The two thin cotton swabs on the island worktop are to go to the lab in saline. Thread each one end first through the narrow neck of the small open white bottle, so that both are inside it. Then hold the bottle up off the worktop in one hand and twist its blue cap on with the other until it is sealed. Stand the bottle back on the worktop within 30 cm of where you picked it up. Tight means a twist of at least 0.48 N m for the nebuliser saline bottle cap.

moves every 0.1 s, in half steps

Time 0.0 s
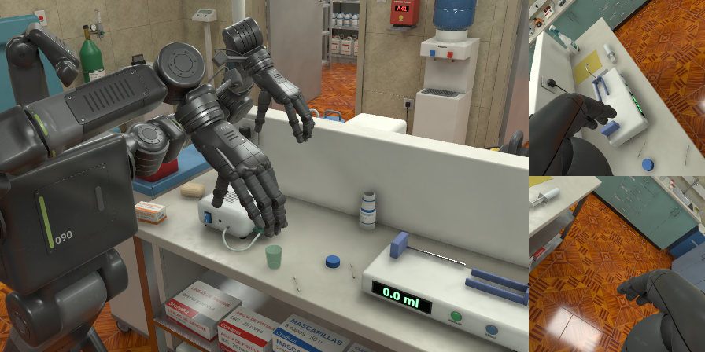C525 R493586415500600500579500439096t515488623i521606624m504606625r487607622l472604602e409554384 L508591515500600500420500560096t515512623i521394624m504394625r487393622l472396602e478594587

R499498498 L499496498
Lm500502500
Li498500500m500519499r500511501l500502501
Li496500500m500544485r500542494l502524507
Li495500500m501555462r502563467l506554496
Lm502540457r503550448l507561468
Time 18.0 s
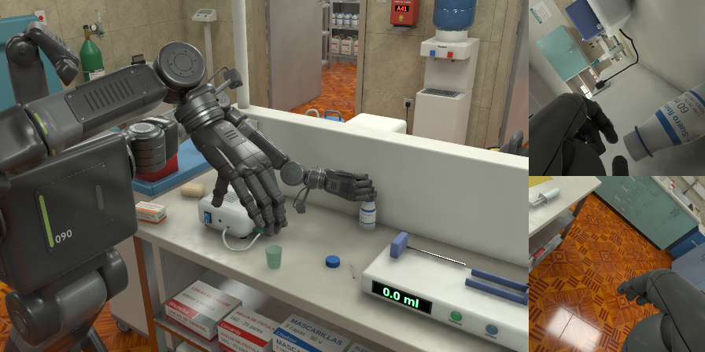C525 R493586415500600500579500439096t515488623i521606624m504606625r487607622l472604602e409553384 L573653565591514538461500592007t518469607i518437608m506457574r490460566l478461559e461601597

L493486481508510510500
L487492472512518518500
L484504467516524523500
L483512462518526526500
L484514460518526524500
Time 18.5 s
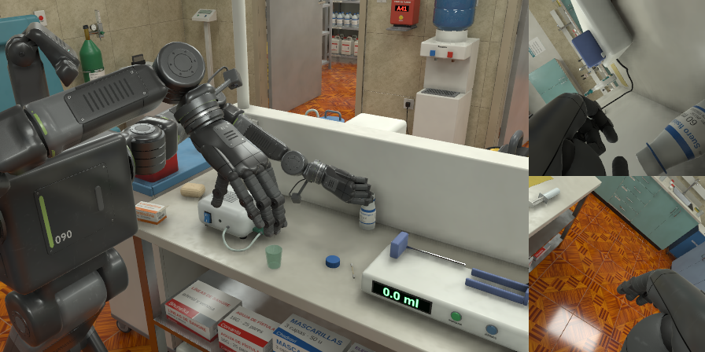C525 R493586415500600500579500439096t515488623i521606624m504606625r487607622l472604602e409554384 L571653559593523527475487596008t518469607i518437608m506457574r490460566l478461559e459599598

L484516458518526526500
L484514458518526526500
L484514458516526525500
L486512459516526525500
L486512459518526526500
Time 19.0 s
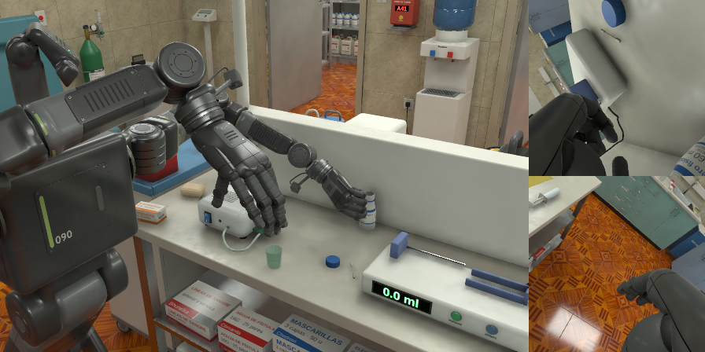C525 R493586415500600500579500439096t515488623i521606624m504606625r487607622l472604602e409554384 L567659548590543510505468595008t518469607i518437608m506457574r490460566l478461559e462599597

L487514457518526526500
L484516458518526526500
L486514459518526526500
L486514459518526526500
L486514459518526526500
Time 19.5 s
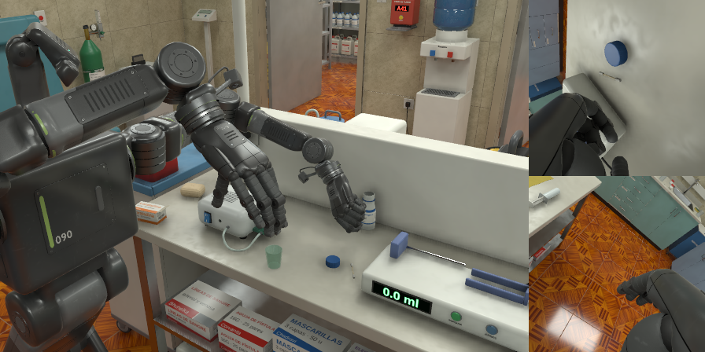C525 R493586415500600500579500439096t515488623i521606624m504606625r487607622l472604602e409554384 L563664537579561498535458584008t518469607i518437608m506457574r490460566l478461559e471600592

L486516459518524526500
L486514459516524523500
L486514459516526525500
L486514459518526526500
L489516458518526526500
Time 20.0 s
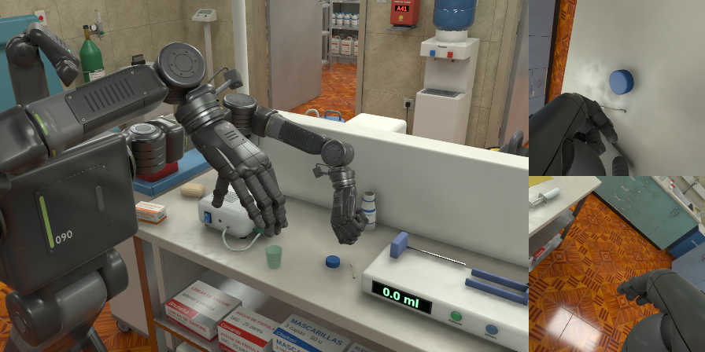C525 R493586415500600500579500439096t515488623i521606624m504606625r487607622l472604602e409554384 L559669527562578492561458567008t518469607i518437608m506457574r490460566l478461559e483602583

L489516458518526524500
L487516457518526524500
L486514459518526526500
L486514459518524526500
L488516459518524524500
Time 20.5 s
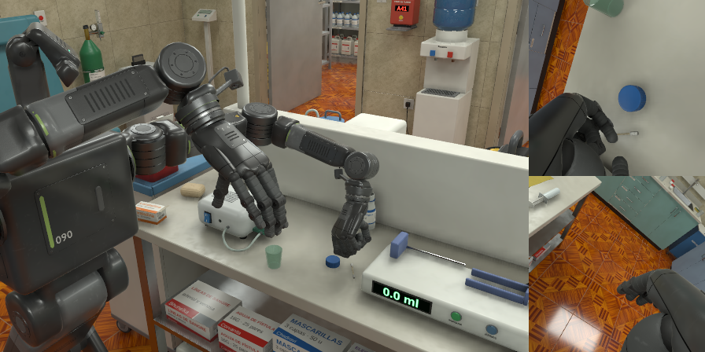C525 R493586415500600500579500439096t515488623i521606624m504606625r487607622l472604602e409554384 L556674516541591494583465543008t518469607i518437608m506457574r490460566l478461559e497605568

L487516457518526524500
L486516459518526524500
L488514461516522523500
L490512468514518518500
L490508476509514513500
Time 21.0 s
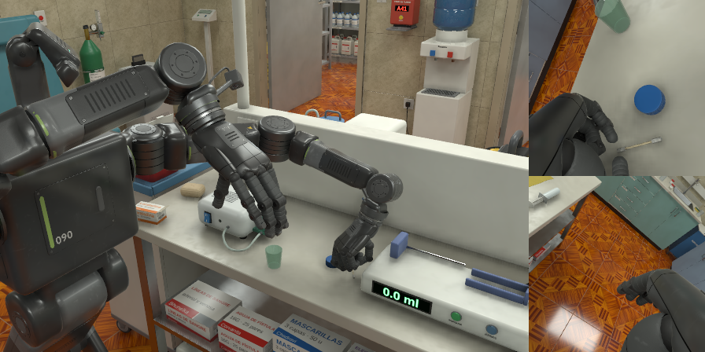C525 R493586415500600500579500439096t515488623i521606624m504606625r487607622l472604602e409554384 L553679507521598501596479520008t518469607i518437608m506457574r490460566l478461559e506608549

L492506485508510510500
L494502492
hold
hold
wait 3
L498496501
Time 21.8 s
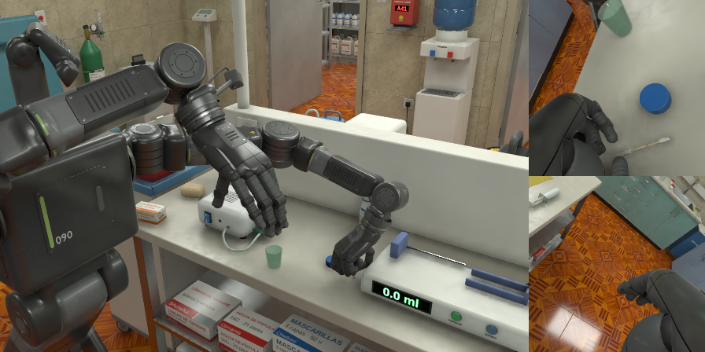C525 R493586415500600500579500439096t515488623i521606624m504606625r487607622l472604602e409554384 L552680505517599503597483516008t518469607i518437608m506457574r490460566l478461559e508609544

hold
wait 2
L498498499
L498504499
L496508499
L496510499
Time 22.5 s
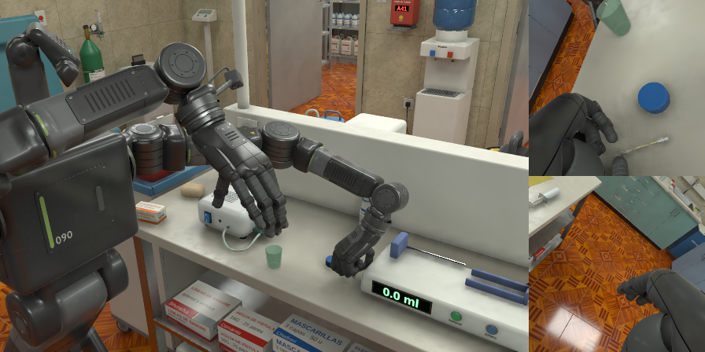C525 R493586415500600500579500439096t515488623i521606624m504606625r487607622l472604602e409554384 L552681505517599503597483516008t518469607i518437608m506457574r490460566l478461559e508610544

L496508499
L498508499
L498508501
L498510501500502500500
L498510499
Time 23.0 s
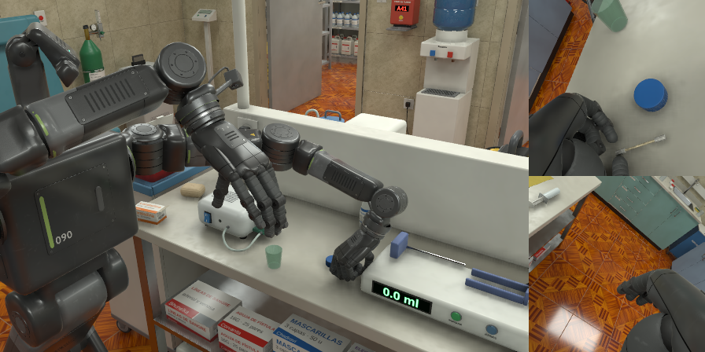C525 R493586415500600500579500439096t515488623i521606624m504606625r487607622l472604602e409554384 L552684505517599503597483515008t518469607i518437608m506457574r490460566l478461559e508611544

L497510497
L498496499i499499501
hold
hold
hold
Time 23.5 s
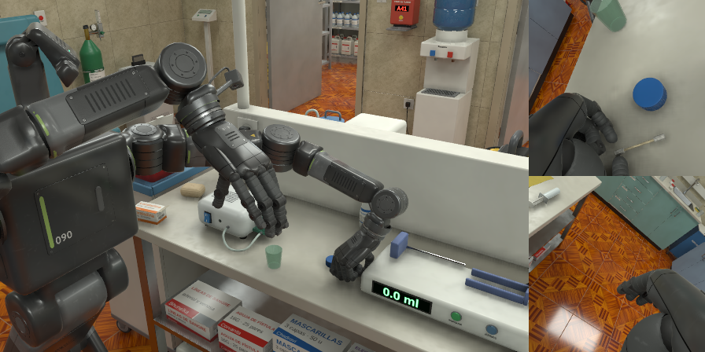C525 R493586415500600500579500439096t515488623i521606624m504606625r487607622l472604602e410554384 L552684505517599503597483515008t518469607i518437608m506457574r490460566l478461559e508612544

hold
hold
Lt500495500i501504501
Li501505500
hold
L496498499i500505500
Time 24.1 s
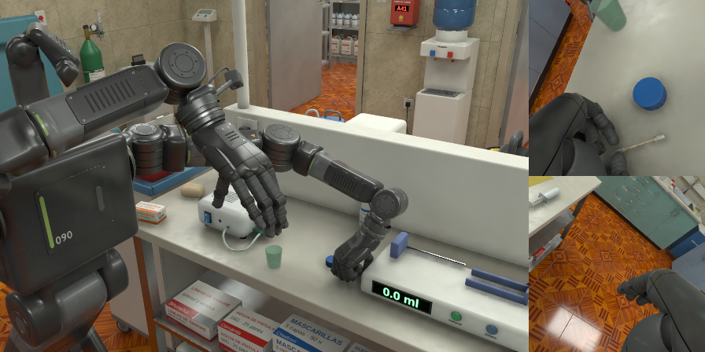C525 R493586415500600500579500439096t515488623i521606624m504606625r487607622l472604602e409554384 L552684505517599503597483515001t518465607i519441608m506457574r490460566l478461559e508612544

Li500505500
Lt499499499i500505500
Lt500498500i501505500
Lt500497500
L498498499t500497500
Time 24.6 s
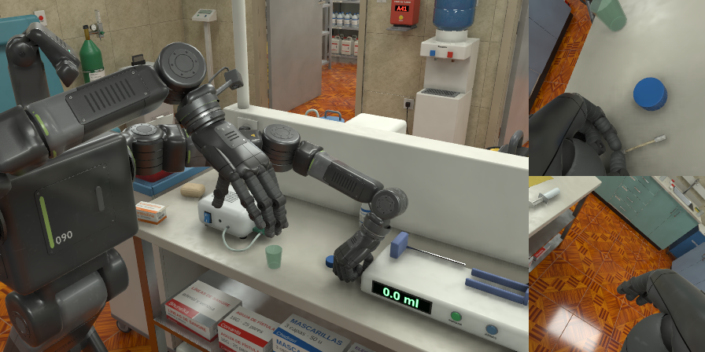C525 R493586415500600500579500439096t515488623i521606624m504606625r487607622l472604602e409554384 L552684505517599503597483515000t518463607i519447608m506457574r490460566l478461559e508612544

Lt500499499i500502499
L498500499t501497497i501504497m500500498r500500498l501500498
Lt501496497m500500497r500500497
Lt501494497i501505498m500500497l501500497
Lt500495498i500503499m500500497r500500497
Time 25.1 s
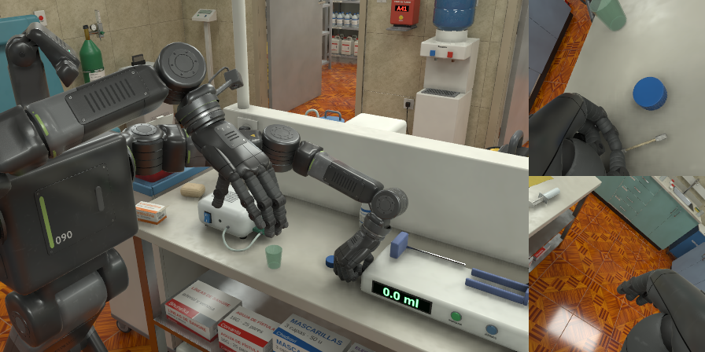C525 R493586415500600500579500439096t515488623i521606624m504606625r487607622l472604602e409554384 L552684505517599503597483515000t518462606i520450606m506457571r490460563l479461557e508612543

Lt500497499m500500497r500500497l500500498
Lt500496499m500500497r500500497l500500498
Lm500500497r500500497l500500498
Lm500500497r500499498l500499498
Lm500499498
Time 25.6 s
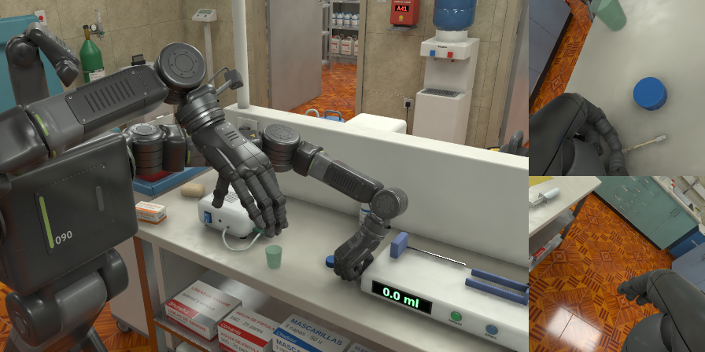C525 R493586415500600500579500439096t515488623i521606624m504606625r487607622l472604602e409554384 L552684505517599503597483515000t517461606i520450606m507456566r491460559l479460554e508612543

Ll500499499
Lr499499499
hold
L498488501499498498500
L498476506499496498500
L502466515494490492500t501496498
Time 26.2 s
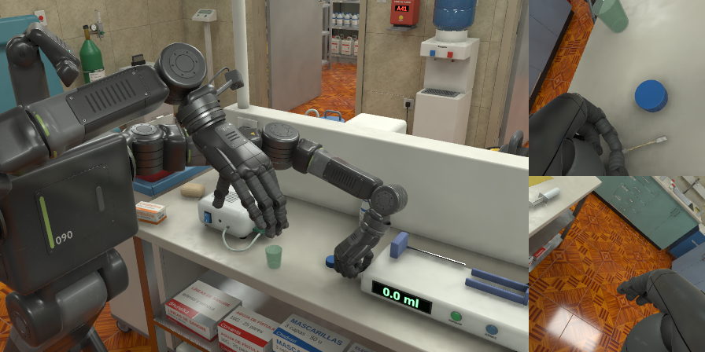C525 R493586415499600500579500439096t515488623i521606624m504606625r487607622l472604602e409554384 L552682505518598503597482517000t517461606i520450607m507456565r490458558l478459553e508611545

L505466528490482485500t501495498i501504498m500500499r500499499l500499499
L506468537485476479500m500500498
L508468539485472479500r500499498l500499499
L508468539483470479500l500500499
L508468539483472479500m500499499r500499499
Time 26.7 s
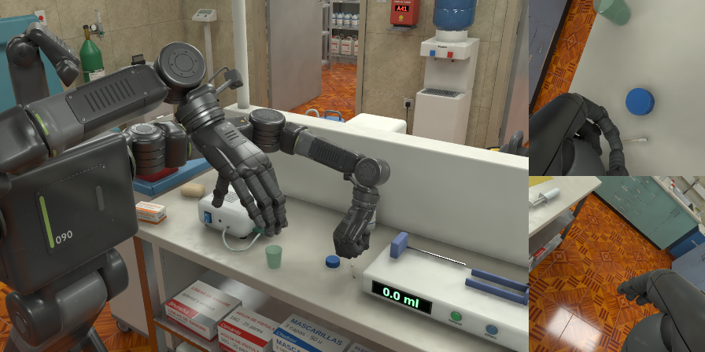C525 R493586415500600500579500439096t515488623i521606624m504606625r487607622l472604602e409554384 L555674515535593496586469541000t517460606i520450607m507455564r490457556l478458551e500607563

L508468539484472477500t500498499i499501499m500499500
L508466539484472477500m500500502r500501502l501501502
L508468539484470477500t501499499m500501503r500501503
L508468539484470477500t500499499m500501503r500501503l501501502
L508468539484472477500m500501503l501500502
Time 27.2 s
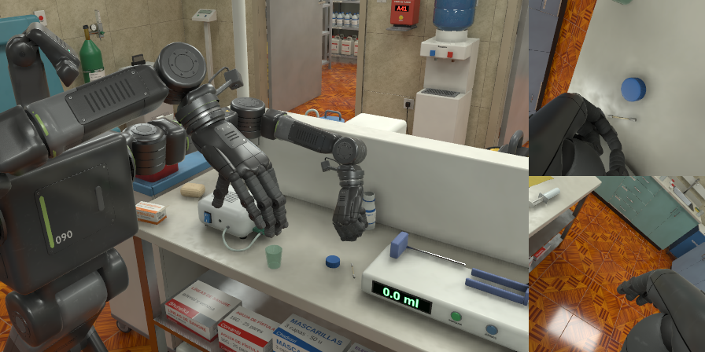C525 R493586415500600500579500439096t515488623i521606624m504606625r487607622l472604602e409554384 L559667524553585495567462564000t517461606i519449607m507456566r490458559l479459553e488603579

L508468538483472479500
L510468538483472479500r500500501l500500501
L510468538484472477500
L508470538484472477500t501498499
L509470536484472477500
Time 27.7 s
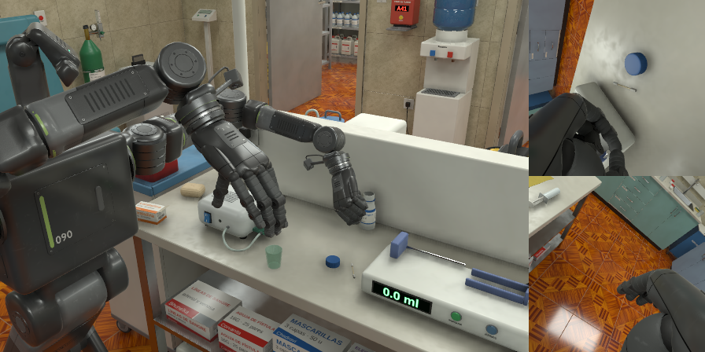C525 R493586415500600500579500439096t515488623i521606624m504606625r487607622l472604602e409554384 L563658535571571500538462585000t517461606i519449607m507456568r490458560l478460555e475599589

L511470536484470477500
L511470536484472477500e456498525
L511470536484472477500
L511468536484472477500
L511470536484472477500
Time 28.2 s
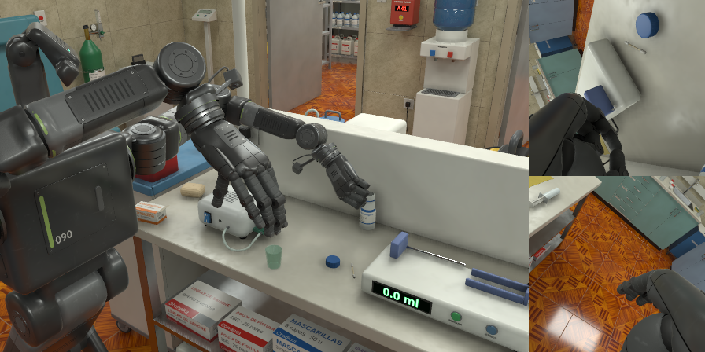C525 R493586415500600500579500439096t515488623i521606624m504606625r487607622l472604602e409554384 L566650546582556510507471595000t517461606i519449607m507456568r490458560l478460555e464598596

L511470534484472477500
L513470535484470477500
L513470535485470477500e479482507
L510470532485474479500e481506507
L509474527486476482500e474536512
